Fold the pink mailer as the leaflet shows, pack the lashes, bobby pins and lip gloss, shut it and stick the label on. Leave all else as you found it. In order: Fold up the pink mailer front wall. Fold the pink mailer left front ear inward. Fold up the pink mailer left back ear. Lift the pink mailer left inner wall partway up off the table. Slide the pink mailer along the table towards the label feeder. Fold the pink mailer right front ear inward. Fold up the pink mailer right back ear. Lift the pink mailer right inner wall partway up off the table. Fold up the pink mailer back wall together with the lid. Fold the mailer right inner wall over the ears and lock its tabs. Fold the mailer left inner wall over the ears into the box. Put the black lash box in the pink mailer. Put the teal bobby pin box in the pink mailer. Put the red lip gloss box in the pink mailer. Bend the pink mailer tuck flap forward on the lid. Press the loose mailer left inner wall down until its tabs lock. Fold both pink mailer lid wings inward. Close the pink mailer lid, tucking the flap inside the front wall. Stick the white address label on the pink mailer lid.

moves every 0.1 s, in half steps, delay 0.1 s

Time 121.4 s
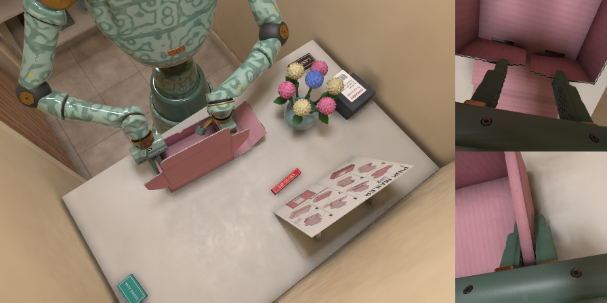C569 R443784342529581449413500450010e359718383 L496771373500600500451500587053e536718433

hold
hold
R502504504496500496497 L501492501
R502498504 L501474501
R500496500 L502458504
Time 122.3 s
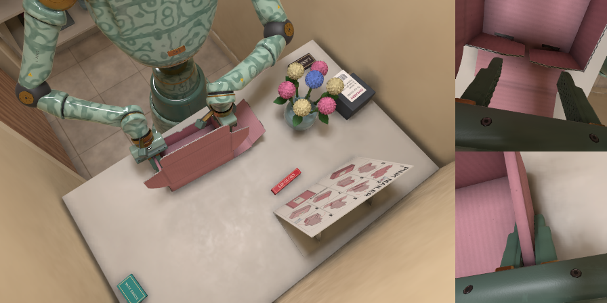C569 R443783342531580448414500449009e358717382 L495761376496600497447500585071e541716435

R495500482499488499500 L478494509493482513506
R494500483500488500500 L476494508493482510500
R495500482500488500500 L476492508493482510506
R495500482499488499500 L479492508495484512500
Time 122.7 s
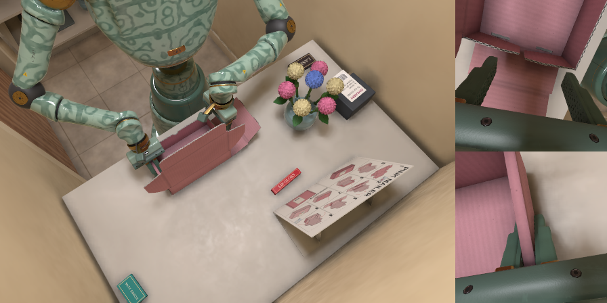C569 R442784338535580451419500442009e356713380 L490760377488599491436499577083e541718438

R495500482499488499500 L478494509495484512506
R494500483500490500500 L476494508493482510500
R494502483500490500500 L476494508493482510505
R497500483499488499500 L476494508493482510500
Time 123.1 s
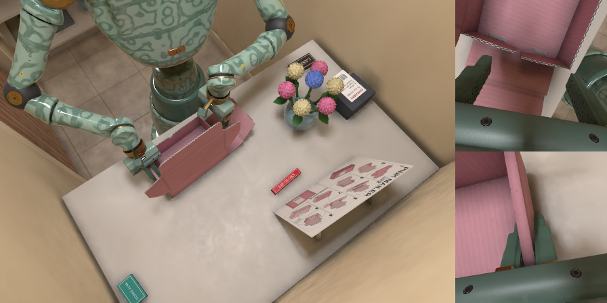C569 R441784335538580454423500436009e355711378 L486759379482597485428498569089e541720441

R495500485499488499500 L475492507493484510506e488520519
R497500483499488499500 L473492505493484510500
R495502485500488500500 L473494505493484510500
R495502485500488500500 L475496504495484506500
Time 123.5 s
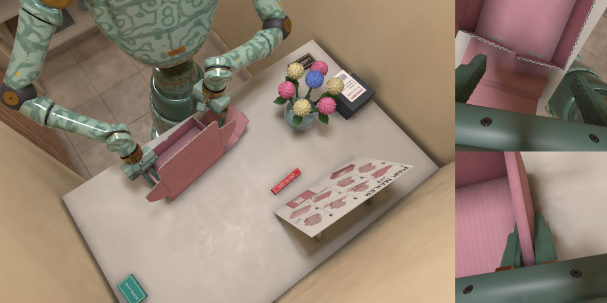C569 R440783332542580457428500430009e355708376 L481757380478595478420495560100e539724445

R495502485499490499500 L476498502499488501500
R497500489499494499500 L484498499500494500500
hold
hold
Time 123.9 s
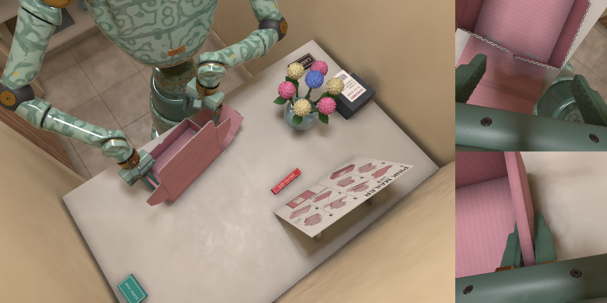C569 R439784329545580460433500426009e355705374 L477756381477594474416494553100e536726445

hold
hold
L524492527
L547484552500498500500
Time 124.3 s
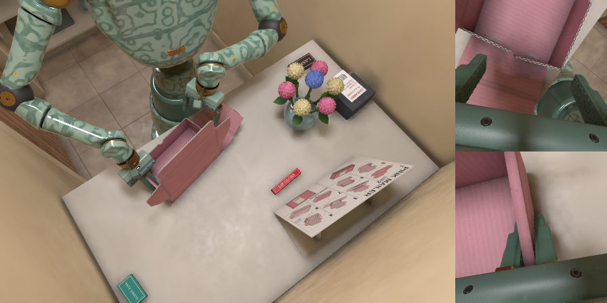C569 R439784329545580460433500425009e355705374 L477756381477594474416494553100e538725447

L560486556502492504500
L560494544503484506500
L548500531506476508500
L536502523506470511491
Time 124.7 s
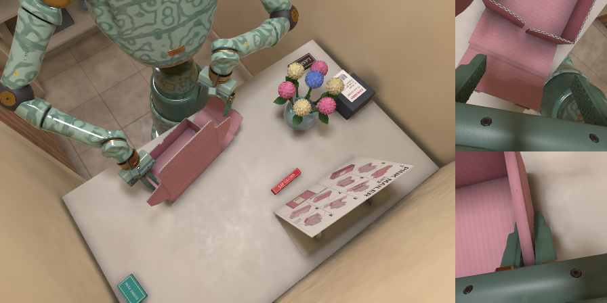C569 R439784329545580460433500425009e355705374 L488754390477594473413492548100e547724456

L529500519508466512500
L528500517508464512490
L528500517508464512500e510500539
L528502517506464514489
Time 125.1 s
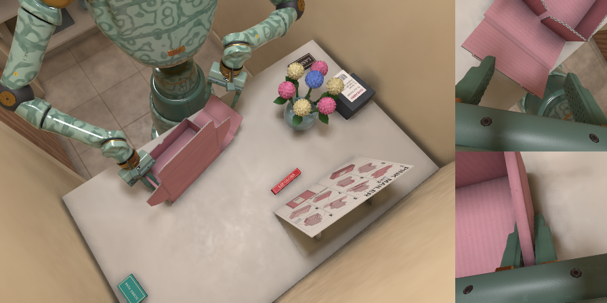C569 R439784329545580460433500425009e355705374 L494754395475593472405482526081e552723464

L526502519506464514500
L526504519508466512490
L526504519509466514500
L525506520508466515489
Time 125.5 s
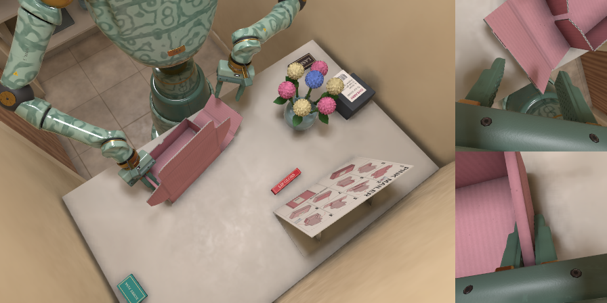C569 R439784329545580460433500425009e355705374 L501755399474592470404471497060e555721475

L523508522508466515500
L523512522509466514489
L522516520509466514500
L518520519508466515490
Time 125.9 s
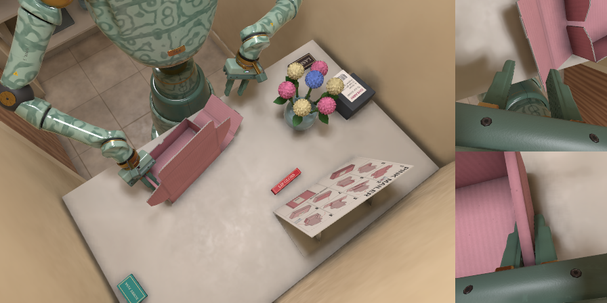C569 R439784329545580460433500425009e355705374 L506757403471591469412462472038e556719483

L512524514508464515500
L506528508508466515489
L499532501509466514500e475518521
L496534496509468514495
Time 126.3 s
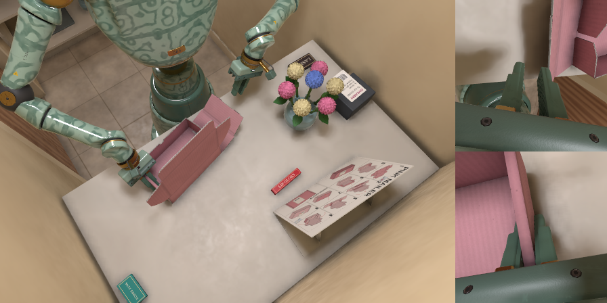C569 R439784329545580460433500425009e355705374 L508761405470589467424456452017e555720489

L488544489508474512500
L485552484505480510500
L487538488
L496514496500496500500
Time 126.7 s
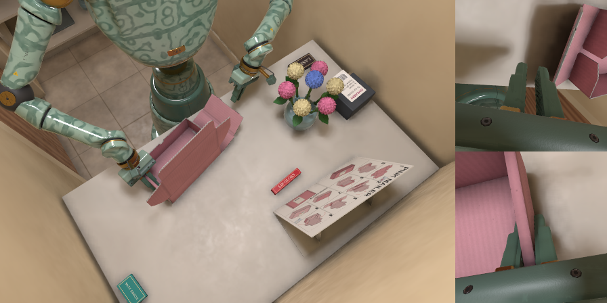C569 R439784329545580460433500425009e355705374 L506770403468588465440453436012e549725490

hold
L500498500500500500500
hold
hold
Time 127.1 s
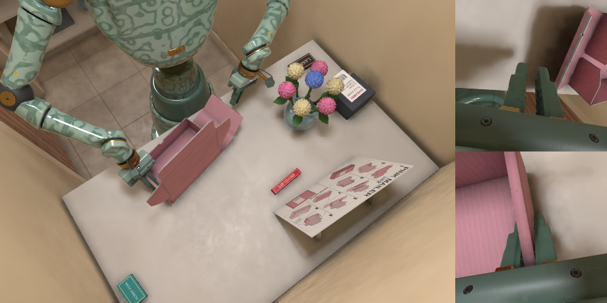C569 R439784329545580460433500425009e355705374 L506772403469588465441453435012e548726490

L493498493
L481496482
L463490460495500506500
L450486445489500509512
